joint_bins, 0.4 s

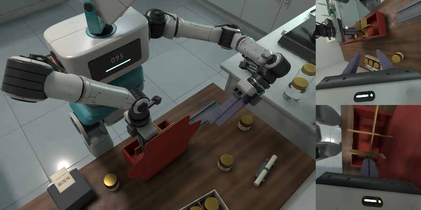R joints 132 9 -131 120 -65 47 -4, 353 -54 119, 7 0 -100, 100 0 7, 2. L joints 74 49 -57 82 -59 92 -151, 485 164 243, -15 -72 -68, 6 68 -73, 64. Torso joints 349. Base. Camera 731 -290 928, -49 39 -78, 63 78 0

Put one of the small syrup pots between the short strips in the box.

125 127 125 127 124 125 129 0 145 105 103 114 78 135 139 130 128 128 128 128
